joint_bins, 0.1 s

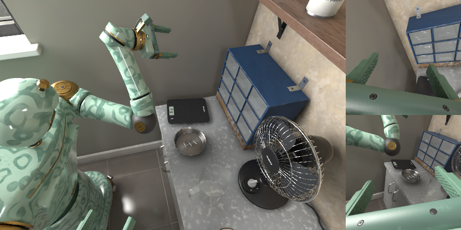R joints 53 36 22 143 -100 98 -58, 437 -174 967, 28 94 -17, 89 -20 41, 110. L joints 105 -18 24 129 73 142 -129, 568 396 1068, 81 47 -36, 25 -83 -50, 89. Torso joints 62. Camera 586 -260 1474, -1 62 -79, 100 1 0

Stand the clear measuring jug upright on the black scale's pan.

128 128 128 128 128 128 128 255 110 131 111 132 134 127 150 192 128
